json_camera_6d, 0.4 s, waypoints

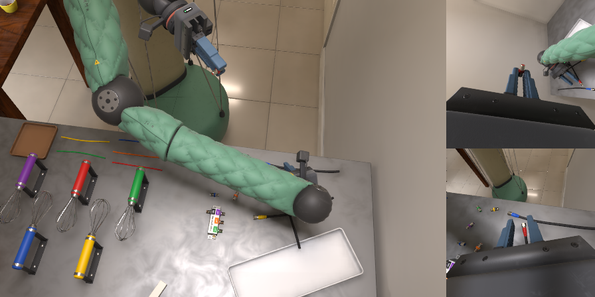R 155 55 1062, -20 -33 92, 96 -24 13, 27. L -9 -163 776, 61 77 -20, -13 34 93, 11. Camera 1814, 0 -49 -87
{"right": {"position": [0.155, 0.055, 1.062], "rotation": [-0.176, -0.915, -0.363, 0.963, -0.236, 0.127], "gripper": 0.027}, "left": {"position": [-0.009, -0.163, 0.776], "rotation": [-0.782, 0.544, -0.304, -0.127, 0.339, 0.932], "gripper": 0.011}}

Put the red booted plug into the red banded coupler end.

{"right": {"position": [0.153, 0.069, 1.108], "rotation": [-0.170, -0.916, -0.364, 0.963, -0.233, 0.136], "gripper": 0.027}, "left": {"position": [-0.009, -0.163, 0.776], "rotation": [-0.782, 0.544, -0.304, -0.127, 0.338, 0.932], "gripper": 0.000}}
